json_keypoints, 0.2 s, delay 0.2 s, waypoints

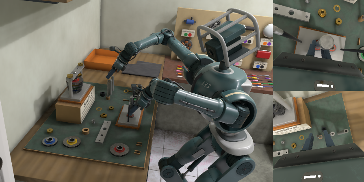R 535 -333 168, 54 -16 -82, -27 -96 1, 36. L 428 -103 65, 55 -15 -82, -27 -96 0, 19. Base. Camera 609 1103 825, -15 -87 -46, -99 13 8
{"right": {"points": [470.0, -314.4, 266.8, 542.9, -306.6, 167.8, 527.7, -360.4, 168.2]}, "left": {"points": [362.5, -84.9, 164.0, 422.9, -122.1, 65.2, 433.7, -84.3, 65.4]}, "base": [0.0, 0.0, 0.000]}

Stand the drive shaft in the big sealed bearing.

{"right": {"points": [471.0, -314.6, 266.2, 543.7, -306.8, 167.1, 528.6, -360.6, 167.5]}, "left": {"points": [363.5, -85.1, 146.4, 424.9, -112.6, 46.6, 430.4, -93.4, 46.7]}, "base": [0.0, -0.1, 0.000]}
